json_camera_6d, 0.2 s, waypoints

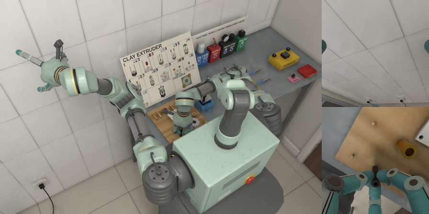R 99 118 1425, -1 63 78, 79 -47 39, 6, tips 0 -11 145, 10 5 146, -10 5 146. L -404 -140 992, -70 -28 66, 68 -56 48, 142, tips 0 82 147, 71 -41 147, -71 -41 147. Base. Camera 1236, 1 -62 -78
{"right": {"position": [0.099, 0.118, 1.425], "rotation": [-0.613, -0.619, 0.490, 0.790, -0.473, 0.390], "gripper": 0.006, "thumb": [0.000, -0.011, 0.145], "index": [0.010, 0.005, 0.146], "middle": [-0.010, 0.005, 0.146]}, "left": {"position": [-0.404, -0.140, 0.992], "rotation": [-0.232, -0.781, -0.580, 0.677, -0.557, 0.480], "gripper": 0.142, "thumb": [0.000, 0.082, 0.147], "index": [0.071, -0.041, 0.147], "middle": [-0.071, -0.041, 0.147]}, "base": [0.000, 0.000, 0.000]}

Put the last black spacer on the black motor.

{"right": {"position": [0.100, 0.112, 1.418], "rotation": [-0.614, -0.619, 0.490, 0.790, -0.473, 0.390], "gripper": 0.000, "thumb": [0.000, 0.002, 0.138], "index": [-0.008, -0.005, 0.134], "middle": [0.008, -0.005, 0.134]}, "left": {"position": [-0.404, -0.140, 0.992], "rotation": [-0.232, -0.781, -0.580, 0.677, -0.557, 0.480], "gripper": 0.142, "thumb": [0.000, 0.082, 0.147], "index": [0.071, -0.041, 0.147], "middle": [-0.071, -0.041, 0.147]}, "base": [0.000, 0.000, 0.000]}
